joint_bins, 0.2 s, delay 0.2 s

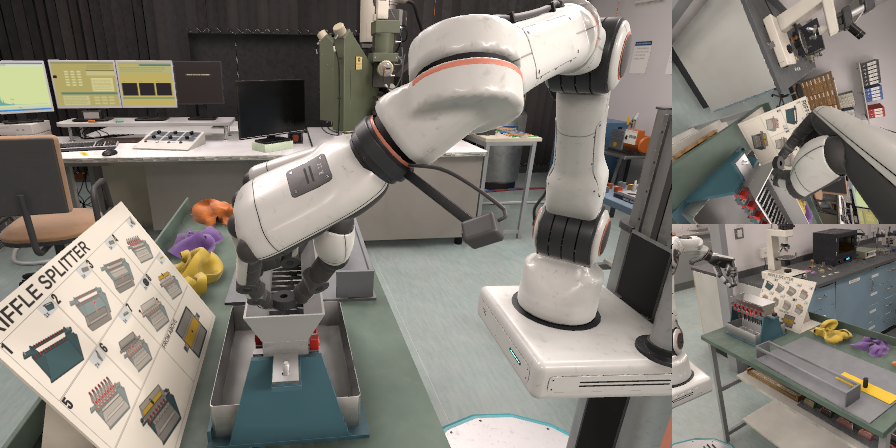R joints -48 20 79 -69 79 14, 602 349 265, 13 -48 -87, 97 25 1, 9, tips 21 45 176, 22 87 179, 9 64 89, -14 61 80, -31 59 72. Torso joints 436. Base. Camera 561 785 509, -4 -94 -35, -100 4 1

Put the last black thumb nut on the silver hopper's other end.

128 131 135 126 120 139 0 128 125 129 128 130 129 128 128 128 128 128 128 128 128 128 128 128 128 128
